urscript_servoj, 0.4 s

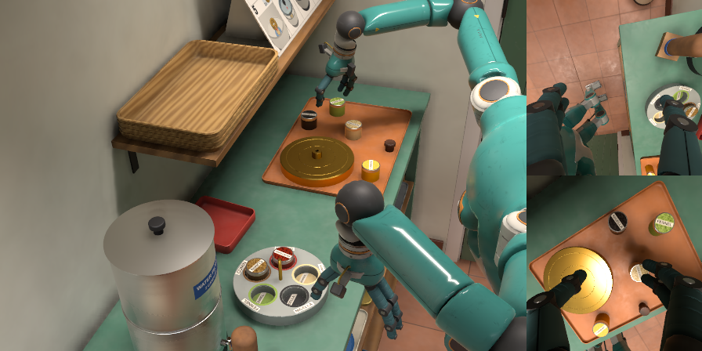R joints 99 111 -66 107 -86 81 -27, 487 -487 158, 20 -15 -97, -63 -78 -1, 78, tips 0 -48 145, 12 47 147, -12 47 147. L joints 122 108 -68 124 -64 100 24, 384 337 227, 0 0 -100, 92 -40 0, 126, tips 0 75 145, 12 -74 147, -12 -74 147. Torso joints 343. Camera 372 1083 1087, 16 -78 -61, -99 -16 -6
servoj([1.7359, 1.9299, -1.1566, 1.8691, -1.5082, 1.4083, -0.4680]) # right
rq_move(97) # right
set_thumb([0.000, -0.048, 0.145]) # right
set_index([0.012, 0.047, 0.147]) # right
set_middle([-0.012, 0.047, 0.147]) # right
servoj([2.1303, 1.8780, -1.1848, 2.1648, -1.1248, 1.7415, 0.4174]) # left
rq_move(0) # left
set_thumb([0.000, 0.075, 0.145]) # left
set_index([0.012, -0.074, 0.147]) # left
set_middle([-0.012, -0.074, 0.147]) # left
set_torso([0.343])

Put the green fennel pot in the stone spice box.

servoj([1.6172, 2.0178, -1.2276, 1.6695, -1.4605, 1.2628, -0.6306]) # right
rq_move(96) # right
set_middle([-0.012, 0.047, 0.146]) # right
servoj([2.1302, 1.8765, -1.1850, 2.1640, -1.1255, 1.7423, 0.4179]) # left
